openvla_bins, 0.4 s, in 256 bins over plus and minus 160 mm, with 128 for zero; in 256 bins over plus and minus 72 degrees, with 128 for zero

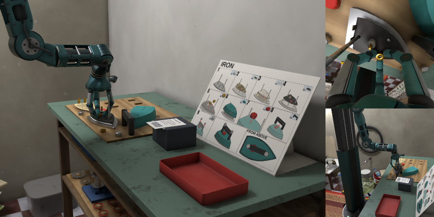R -247 17 1403, -1 96 27, 42 25 -87, 19, tips 0 -17 153, 16 9 153, -16 9 153. Base. Camera 440, 1 -96 -26

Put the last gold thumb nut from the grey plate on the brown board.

128 128 128 128 128 128 1 128 140 120 113 120 118 143 119 117 128 128 128
